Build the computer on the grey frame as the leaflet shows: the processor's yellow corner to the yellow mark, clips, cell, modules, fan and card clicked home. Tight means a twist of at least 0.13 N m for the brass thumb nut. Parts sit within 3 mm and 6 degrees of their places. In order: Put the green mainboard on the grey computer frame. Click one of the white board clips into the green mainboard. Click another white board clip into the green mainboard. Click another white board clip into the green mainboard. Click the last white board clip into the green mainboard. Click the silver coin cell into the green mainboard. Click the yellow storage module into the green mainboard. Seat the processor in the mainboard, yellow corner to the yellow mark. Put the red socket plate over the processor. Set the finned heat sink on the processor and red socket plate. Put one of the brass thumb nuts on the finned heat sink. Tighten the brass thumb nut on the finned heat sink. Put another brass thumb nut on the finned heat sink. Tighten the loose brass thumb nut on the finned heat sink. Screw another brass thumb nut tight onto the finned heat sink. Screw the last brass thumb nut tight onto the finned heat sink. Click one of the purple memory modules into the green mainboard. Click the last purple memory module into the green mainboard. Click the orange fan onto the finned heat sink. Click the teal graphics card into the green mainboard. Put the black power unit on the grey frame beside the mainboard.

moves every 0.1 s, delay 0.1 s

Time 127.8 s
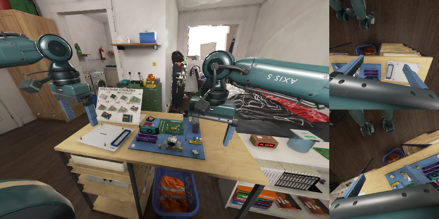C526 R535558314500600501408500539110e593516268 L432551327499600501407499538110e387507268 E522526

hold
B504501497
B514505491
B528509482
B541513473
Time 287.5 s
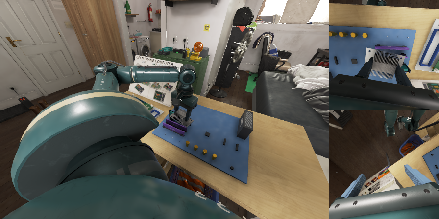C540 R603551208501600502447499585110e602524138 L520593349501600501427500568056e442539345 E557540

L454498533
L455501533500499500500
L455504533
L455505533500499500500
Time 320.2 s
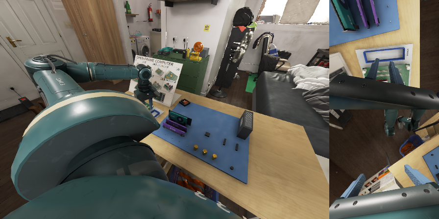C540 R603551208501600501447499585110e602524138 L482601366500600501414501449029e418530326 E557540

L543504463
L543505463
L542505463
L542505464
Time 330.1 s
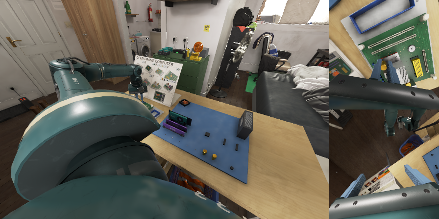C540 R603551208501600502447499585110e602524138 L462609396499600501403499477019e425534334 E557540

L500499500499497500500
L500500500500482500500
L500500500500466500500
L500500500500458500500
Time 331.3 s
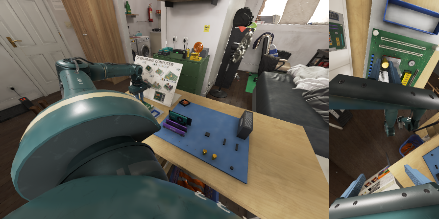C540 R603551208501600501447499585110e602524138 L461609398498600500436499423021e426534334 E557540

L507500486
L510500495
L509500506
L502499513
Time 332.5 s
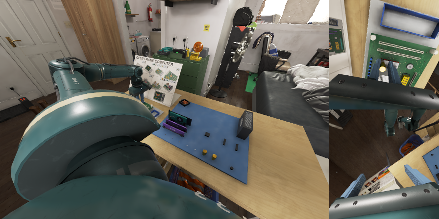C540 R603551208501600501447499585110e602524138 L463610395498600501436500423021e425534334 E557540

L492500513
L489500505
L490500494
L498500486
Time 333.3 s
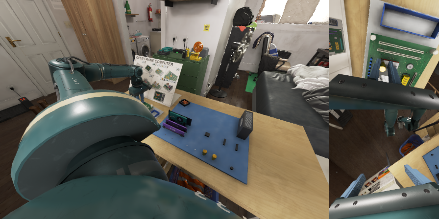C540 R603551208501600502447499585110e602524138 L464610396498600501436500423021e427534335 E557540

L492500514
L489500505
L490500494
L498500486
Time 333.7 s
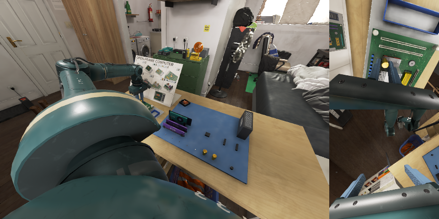C540 R603551208501600501447499585110e602524138 L461610398498600500436499423021e426534334 E557540

L507500486
L511500494
L509500506
L502499513
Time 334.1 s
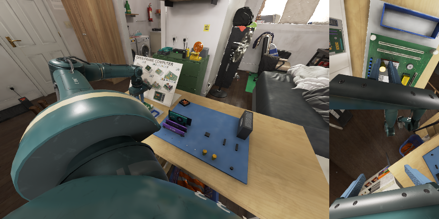C540 R603551208501600501447499585110e602524138 L463610395498600501436500423021e425534334 E557540

L492500514
L489499505
L490499494e488497489
L498500486e489500491
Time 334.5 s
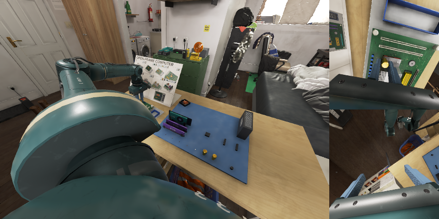C540 R603551208501600501447499585110e602524138 L461610398498600500436499423021e426534334 E557540

L507500486e494499494
L511500494
L509500506
L502500513
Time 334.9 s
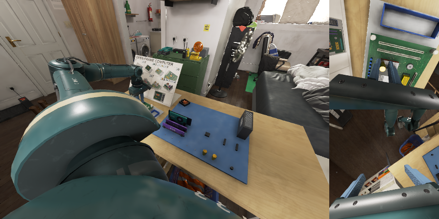C540 R603551208501600502447499585110e602524138 L464609396498600501436500423021e426535335 E557540

L492500514
L489500505501500499500
L490500494
L498500486
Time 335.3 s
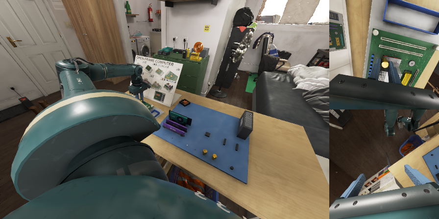C540 R603551208501600502447499585110e602524138 L461609398498600500436499423021e426534334 E557540

L507500486
L511500494
L510500505
L502500513
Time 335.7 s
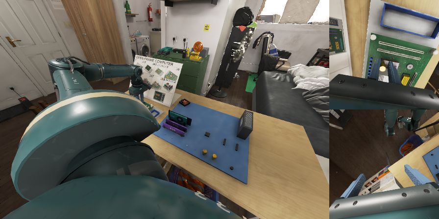C540 R603551208501600501447499585110e602524138 L463609396498600501436500423021e425534334 E557540

L492500514
L488500506
L490500494
L498500486
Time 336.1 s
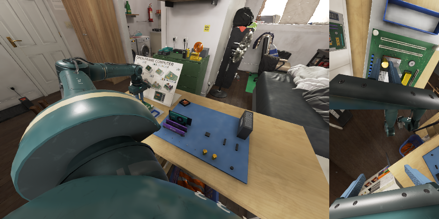C540 R603551208501600501447499585110e602524138 L461609398498600500436499423021e426534334 E557540

L507500486
L511500494
L510500505
L502500513
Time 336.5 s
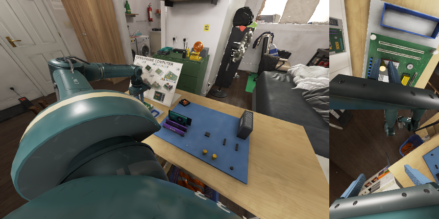C540 R603551208501600502447499585110e602524138 L464609396498600501436500423021e426534335 E557540

L492500514
L489500505
L490500494
L497500487
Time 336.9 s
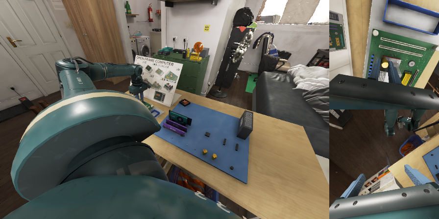C540 R603551208501600502447499585110e602524138 L461609399498600500436499423021e427534335 E557540

L507500486
L512500493
L511500504
L502500513
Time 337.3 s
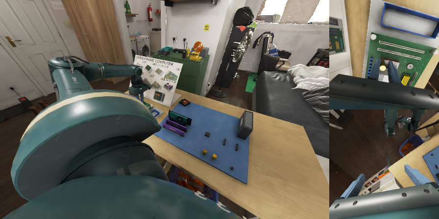C540 R603551208501600501447499585110e602524138 L463609396498600501436500423021e425533334 E557540

L492500514
L488500506
L489500495e489498491
L497500487
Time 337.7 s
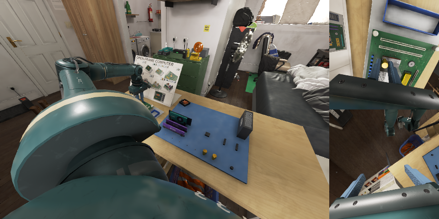C540 R603551208501600502447499585110e602524138 L461609398498600500436499423021e426534334 E557540

L506500485
L506500485
L502500489
hold
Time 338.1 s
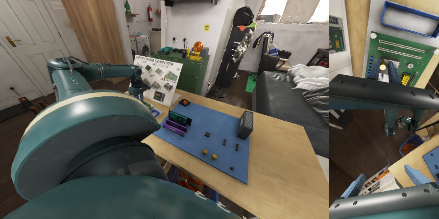C540 R603551208501600501447499585110e602524137 L463609395499600503436502423023e424533332 E557540

hold
L504501500
L508500507
L502500513
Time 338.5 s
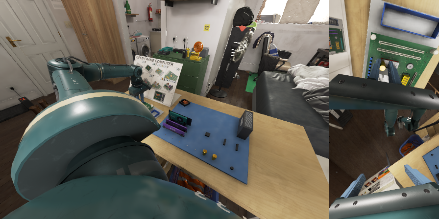C540 R603551208501600502447499585110e602524138 L464610396498600501436500423021e426534335 E557540

L492500513
L488500506
L488500495
L497500487
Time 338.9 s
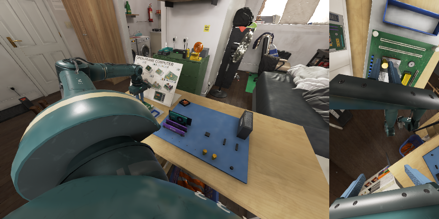C540 R603551208501600502447499585110e602524138 L462609399498600500436499423021e427535335 E557540

L506500486
L508500493
L505500504499497500500
L502500507500478500500
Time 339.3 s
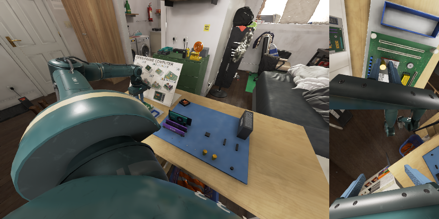C540 R603551208501600502447499585110e602524138 L463609396498600501437500423021e426534334 E557540

L502501504500457500500
L502501502500447500500
L502500501500449500500
L501500500501468500500
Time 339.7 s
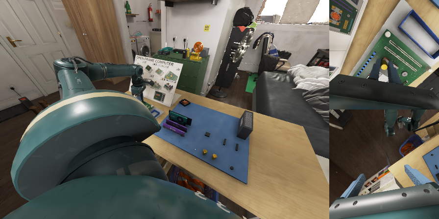C540 R603551208501600502447499585110e602524138 L463610398498600500493500400021e427534336 E557540

L500500500501488500500
hold
L500500500500500500480
hold
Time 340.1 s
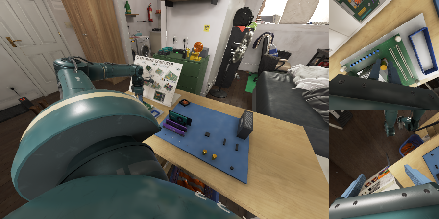C540 R603551208501600502447499585110e602524138 L463610398498600501513501401021e427534335 E557540

hold
hold
L500500500500501500500
L500500500500507500500
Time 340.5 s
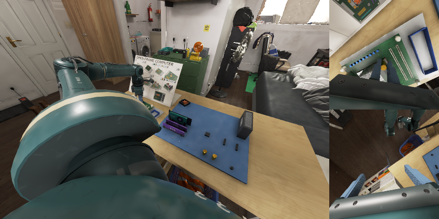C540 R603551208501600502447499585110e602524138 L463610398498600501513501401017e427534335 E557540

L500500499500514500500e498503499
L500500499500518500500
L500500499499518500500
L500500499499518500500
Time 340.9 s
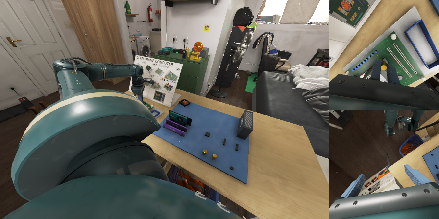C540 R603551208501600502447499585110e602524138 L464610397498600501493501400017e426534335 E557540

L500500499500517500500
L500500499500511500500
L500500500500506500500
hold
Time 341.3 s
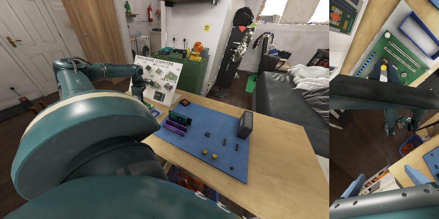C540 R603551208501600502447499585110e602524138 L464610397498600501475500403017e426534335 E557540

L500500500500502500500
L500500500500502500500
L500500500500502500500
L499500500500502500500
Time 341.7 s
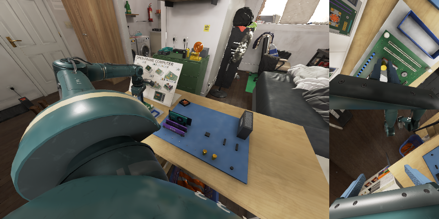C540 R603551208501600502447499585110e602524138 L464610397498600501473500404017e426534335 E557540

hold
hold
L500500500500508500500
L499500499500516500500
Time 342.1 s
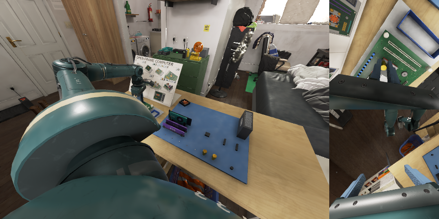C540 R603551208501600502447499585110e602524138 L463610397499600501468500405017e426534335 E557540

L500500499500520500500
L500500499500520500500
L500500499500519500500
L499500499500519500500
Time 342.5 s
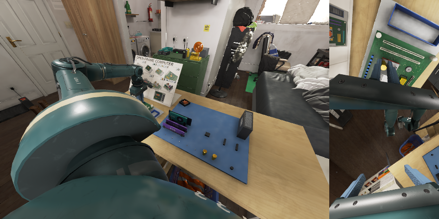C540 R603551208501600502447499585110e602524138 L463610397499600501446500416017e426534334 E557540

L499500499499520500500
L499500499499520500500
L500500499500519500500
L500500499500518500500
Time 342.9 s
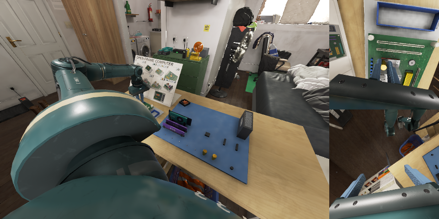C540 R603551208501600502447499585110e602524138 L463610396499600501422500437017e426534334 E557540

L499500499500512500500
L500500500500506500500
L500500500500503501500
L500500500
